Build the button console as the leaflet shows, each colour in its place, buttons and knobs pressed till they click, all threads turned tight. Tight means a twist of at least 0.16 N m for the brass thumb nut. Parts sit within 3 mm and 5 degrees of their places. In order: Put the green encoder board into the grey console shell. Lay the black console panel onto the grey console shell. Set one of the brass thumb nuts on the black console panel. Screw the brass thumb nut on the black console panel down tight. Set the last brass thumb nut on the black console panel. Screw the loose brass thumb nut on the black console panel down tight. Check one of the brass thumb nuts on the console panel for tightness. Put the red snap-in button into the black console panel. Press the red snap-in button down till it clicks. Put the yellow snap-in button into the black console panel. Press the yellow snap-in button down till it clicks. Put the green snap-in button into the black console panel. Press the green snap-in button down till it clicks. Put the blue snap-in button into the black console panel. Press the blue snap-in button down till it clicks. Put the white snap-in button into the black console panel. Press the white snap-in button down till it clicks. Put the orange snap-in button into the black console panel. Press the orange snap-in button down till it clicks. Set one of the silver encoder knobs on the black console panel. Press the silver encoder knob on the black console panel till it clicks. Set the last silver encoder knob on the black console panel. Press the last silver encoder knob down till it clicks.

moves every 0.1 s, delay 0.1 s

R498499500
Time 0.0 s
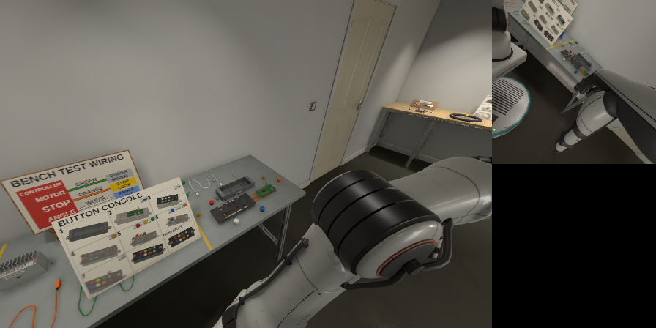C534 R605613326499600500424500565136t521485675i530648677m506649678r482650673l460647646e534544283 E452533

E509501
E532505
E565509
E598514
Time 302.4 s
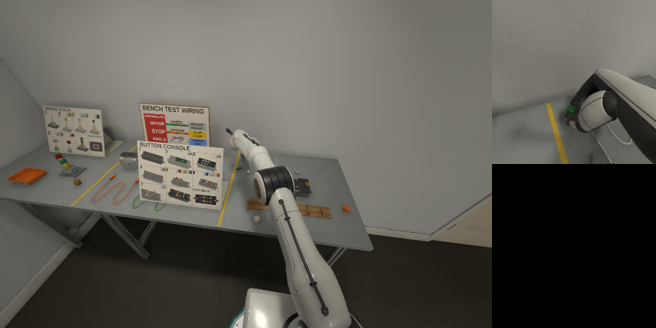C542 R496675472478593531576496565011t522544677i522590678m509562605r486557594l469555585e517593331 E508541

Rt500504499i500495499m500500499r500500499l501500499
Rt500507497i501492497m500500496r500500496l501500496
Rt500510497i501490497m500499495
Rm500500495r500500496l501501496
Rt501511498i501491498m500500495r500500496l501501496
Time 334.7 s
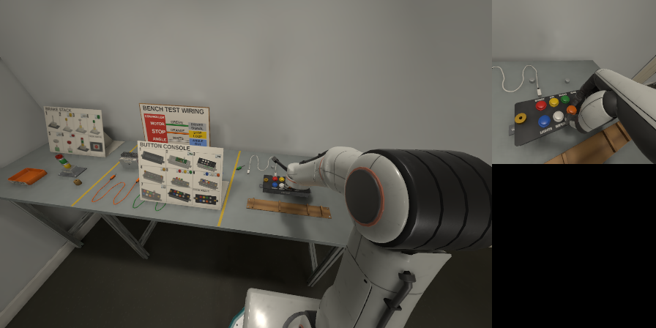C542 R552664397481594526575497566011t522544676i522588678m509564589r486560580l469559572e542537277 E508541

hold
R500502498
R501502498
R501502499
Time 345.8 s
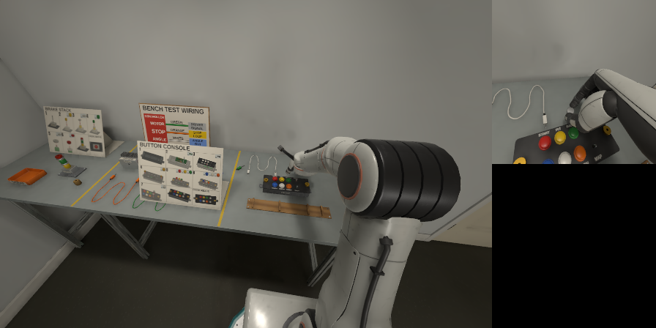C542 R557658417477591535571491570005t521547676i522583678m510562591r486559581l469559573e545541288 E508541

R515498474495515500500
R511502480494511500500m500501498r499502499
R507505486495507501500
R504504494497504501500
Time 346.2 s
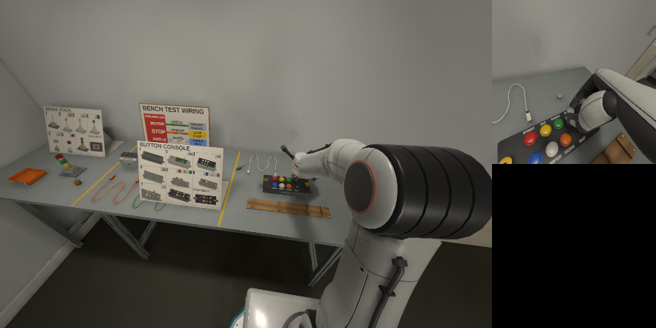C542 R563658406483593533583495555006t521547676i522584678m510564589r485561580l469560573e543538281 E508541

hold
hold
hold
R499502498500500499500
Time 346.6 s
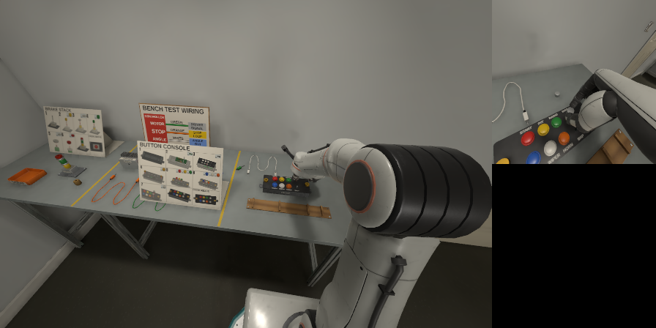C542 R563659406483593532584497554006t521547676i522584678m510564589r485561580l469560573e543539281 E508541

R499504498
R500506499
R500506499
R500507499
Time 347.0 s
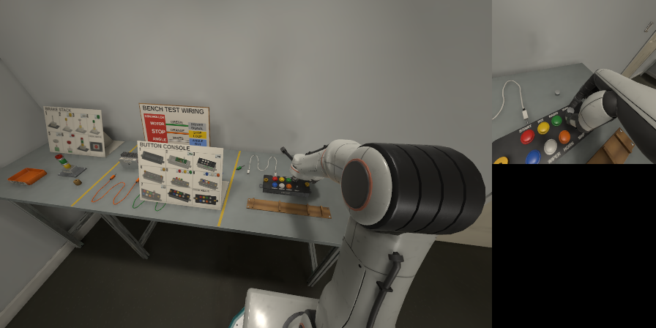C542 R563661405484593532584496554006t521547676i522584678m510564589r485561580l469560573e543539282 E508541

R500506499
hold
hold
hold
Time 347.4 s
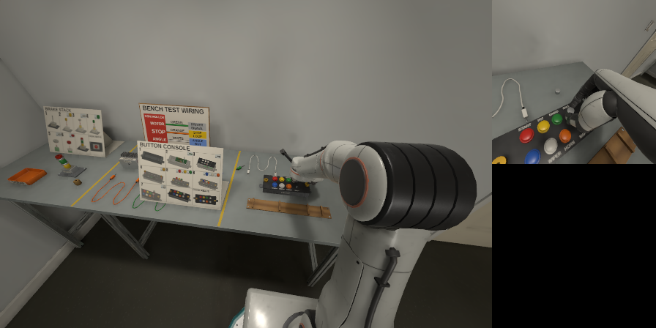C542 R563663405484593532584496554006t521547676i522584678m510564589r485561580l469560573e543540284 E508541

Rt500507498i501493498
Rt500502499i500498499
R500498499t500499500i500501500
Rt500499500i500501500
R500498499t500498500i500502500
R501497499t500498500i499502500
R501493499t500498500i499502500
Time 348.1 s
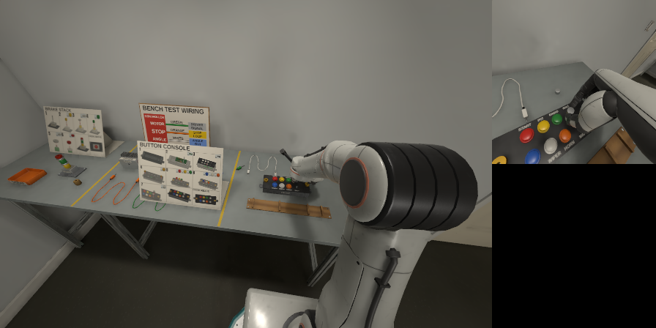C542 R563663405484593532584496554009t521545676i522586678m510564589r485561580l469560573e543539283 E508541

R501489500t500499500i499503500m500500503r500498503l500499502
R503488502m499498510r501495505l501497507
R506490503i500502500m499499507r500498509l500498504
R510496506i500501500m500497507r500499505l501498507
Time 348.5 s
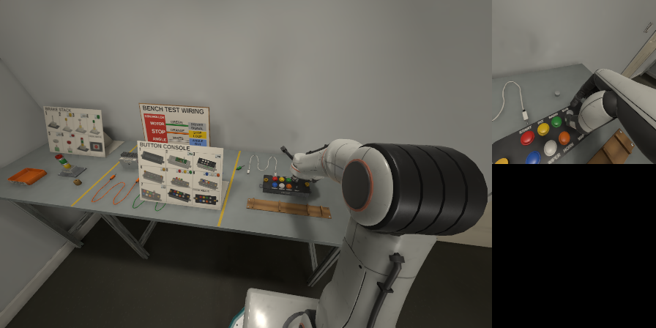C542 R564659406484593532584496554012t521543676i522589678m509563592r486558583l469558575e543539282 E508541

R512501507m500498506r500500503l501499506
R508507504r500500503
R503511500r500500503
R500512499t500499501m500501503r500500503l501499502
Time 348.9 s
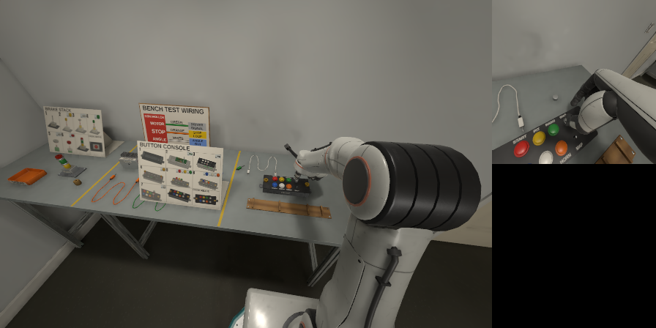C542 R568659409484593532584496554010t522544676i522591678m509560601r486557589l470556583e545540284 E508541

R499516498t499497501r500500503
Rt498496502r500500503
R500515500t496495502m499501502
Rt495493503
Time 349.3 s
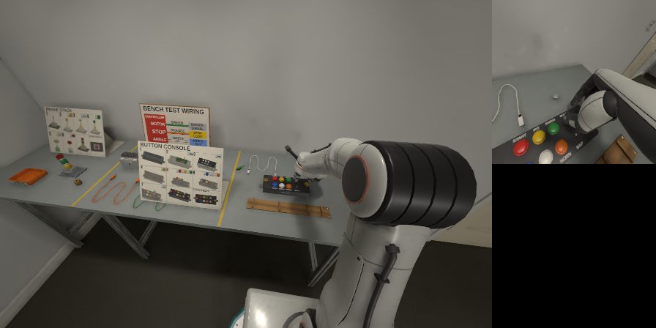C542 R568660409483593533584497554007t525547675i522591678m509560604r486557593l470555585e545540286 E508541

Rt494492502m500501501
R500513500t493488502i499503500
R500505501t493482502i500506500m499501501
R500496503t492480502
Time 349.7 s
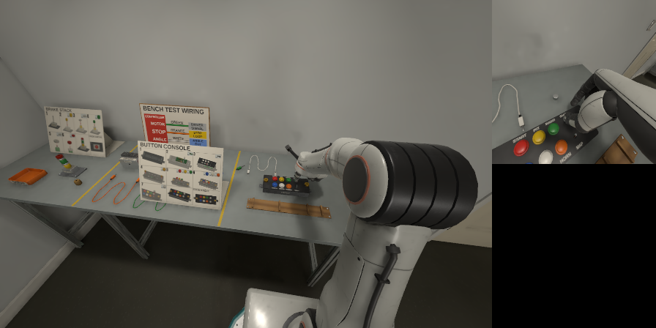C542 R568660409482593533584497554009t524546676i522591678m509561605r486557594l470555585e545540285 E508541

R502495511500502498500t493481502m499500500
R504498520500503498500t496486501
R507507528500504499500t503504499i500501500
R508515530500504499500t504509499
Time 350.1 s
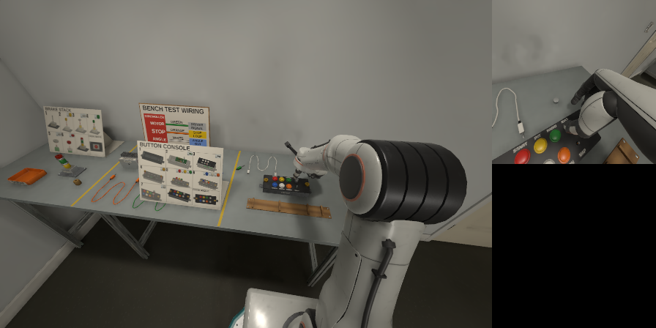C542 R569659413485594532586496552032t516526678i522596678m508562606r486557594l470555585e545541288 E508541

R508517528500504499500t504509499
R507516524501504499500
R505512518t501502500
R504509513501502500500
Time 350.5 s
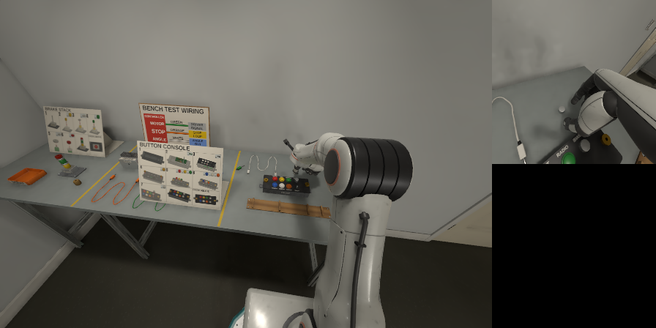C542 R572667426487594532588496547023t521535677i523596678m508562606r486557594l470555585e546549301 E508541

R502504506
hold
R500499499
hold
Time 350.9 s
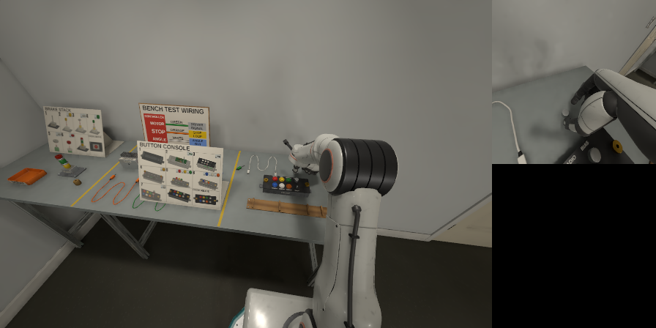C542 R573669429488594532589496545023t521535677i523596678m508562606r486557594l470555585e546552305 E508541

R500501500
R499506503500501500500
R497512506m499500500
R497514506
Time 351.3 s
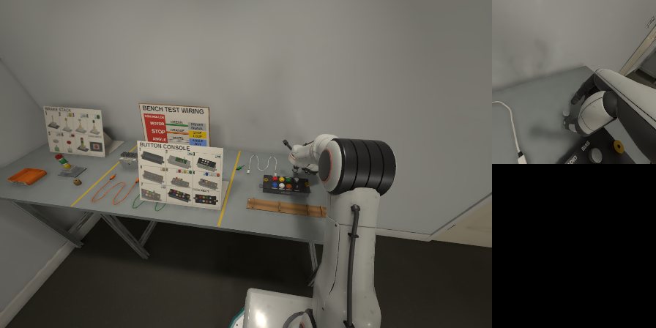C542 R572671430488594532589496545023t521535677i523596678m508562606r486557594l470555585e546553306 E508541

R498512503i500501500
R499506501
R500504500m499500500
hold
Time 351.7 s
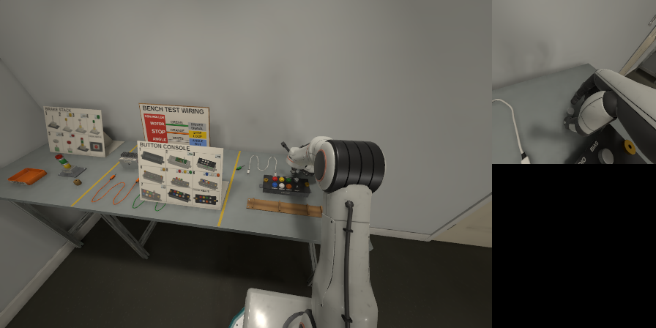C542 R571675432488594532589496545022t521536676i523597678m507562606r486557594l470555585e546556310 E508541

Ri501500500
Rt501502500i500498500
R500501499501500499500t501505500i500496500
R500498499
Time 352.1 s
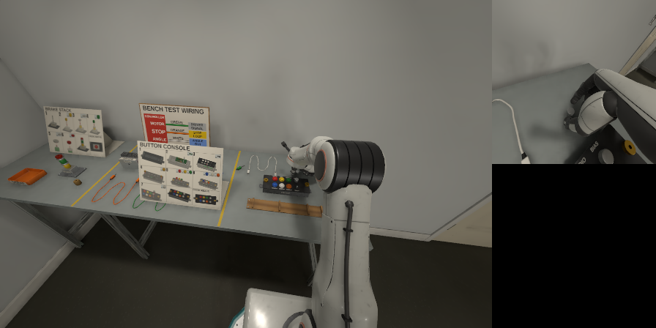C542 R571675433487594532589497545022t521536676i524596678m507562606r486557594l470555585e546556310 E508541

Ri500496500
Rt500504500i501496500m499500500
Rt500504500i501496500
Ri501495500
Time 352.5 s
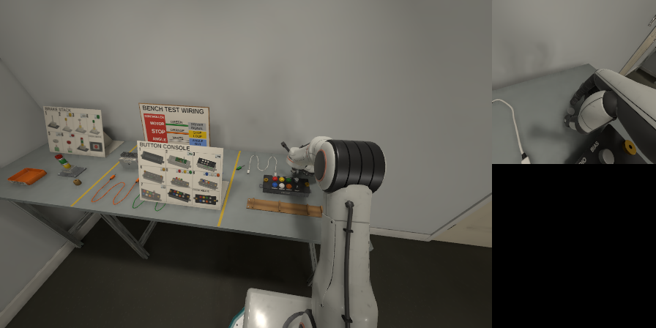C542 R571675432488594533589496545015t522541676i524593678m506562605r486557594l470555585e546555309 E508541

Rt499504500
Rt500504500i501495499m499500500
Rt500504500i501495499
Rt500504500
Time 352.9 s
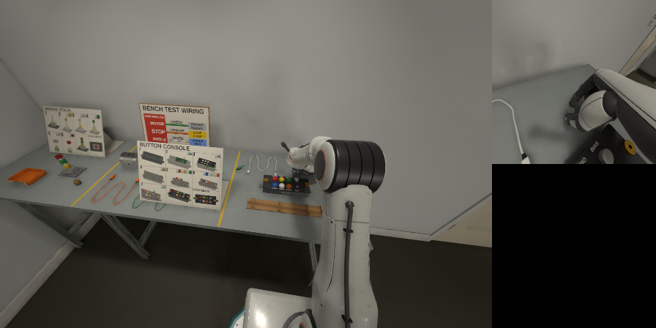C542 R571675432488594533589496545007t521546677i526588678m506561605r486557594l470555585e546555309 E508541

Rt500500499i499501500
Rt500503499i498498499m501500499r500500499l500501499
R500497499t501507498i499494498m502500496r500500496l501500496
R500487496t501508498i499492498m502500495l501500496
